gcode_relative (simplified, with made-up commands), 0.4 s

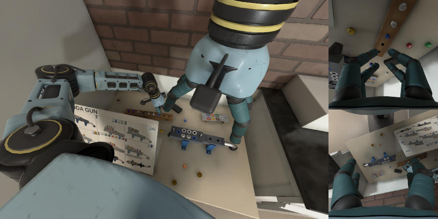R 264 42 1315, 0 0 -100, 0 100 0, 112, tips 19 -66 131, 19 66 131, -19 66 131, -19 -66 131. L 477 260 945, 19 -20 -96, 72 70 0, 20, tips 19 18 132, 19 -18 131, -19 -17 131, -19 18 131. Base. Camera 118 40 1496, 52 30 -80, 50 -86 0

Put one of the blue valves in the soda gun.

T2 G91 G1 X1.2 Y3.4 Z-2.0 A0.2 B-0.2 C0.5 S19.9
